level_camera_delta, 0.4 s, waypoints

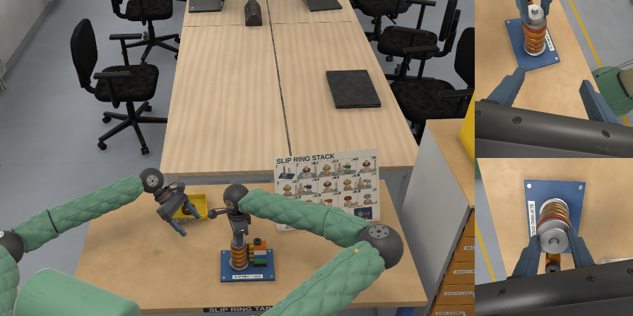R -34 1329 1113, -1 100 0, -27 0 96, 39. L -201 1277 1137, 61 72 -34, -48 -1 -88, 80. Base. Camera 1490, -2 65 76, 100 3 0

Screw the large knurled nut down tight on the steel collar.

R500500500500578499461 L500500500 B500500500
